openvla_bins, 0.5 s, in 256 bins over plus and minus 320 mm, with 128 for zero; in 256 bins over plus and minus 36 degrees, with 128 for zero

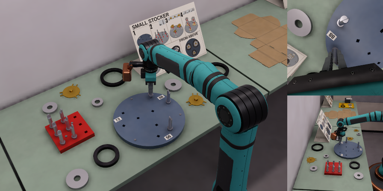R 34 -32 1500, 2 72 69, -1 69 -72, 15. Camera 1899, -2 -72 -69

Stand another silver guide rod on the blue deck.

128 129 130 127 128 128 1
